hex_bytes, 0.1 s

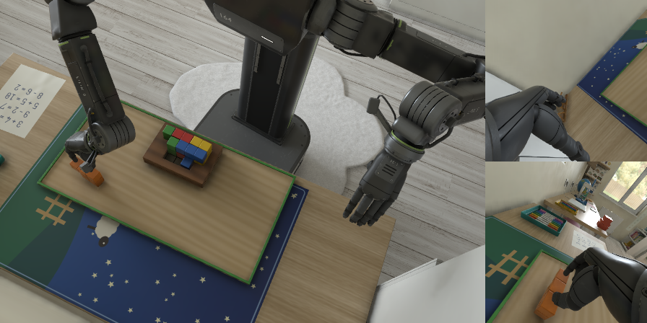R -323 923 435, -11 98 -19, -85 0 53, 20, tips 13 17 104, 13 62 105, 5 36 62, -9 33 55, -18 33 50. L 269 697 283, 0 100 0, 53 0 85, 81, tips 13 10 103, 18 -89 104, 3 -90 105, -11 -90 102, -24 -88 86. Base. Camera 1006, 6 90 44, 100 -7 0

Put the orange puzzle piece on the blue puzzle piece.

8008008007F780980CC04800800800800800800800800800800800800800800800800800800800800800000800800800800800800800800800800800800800800800800800800
